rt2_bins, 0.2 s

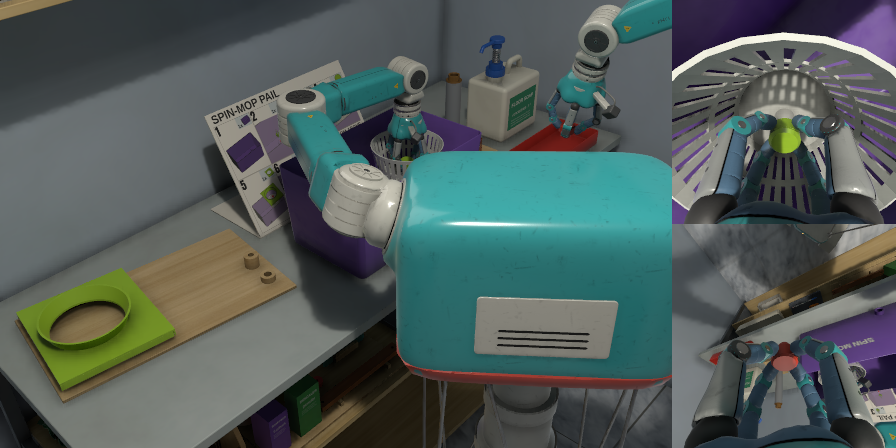R 381 -96 309, 26 12 -96, 30 93 20, 21, tips 0 -17 122, 18 0 123, 0 17 122, -17 0 122. L 552 217 130, 0 0 -100, -86 50 0, 27, tips 0 21 123, 20 0 123, 0 -20 123, -20 0 123. Base. Camera -936 163 961, 82 13 -55, 12 -99 -5

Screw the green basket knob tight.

0 128 128 128 128 128 128 243 128 128 128 128 128 128 128 128 128 128 128 128 127 128 132 128 128 128 193 128 130 128 130 128 128 128 126 129 126 128 128 128 128 128
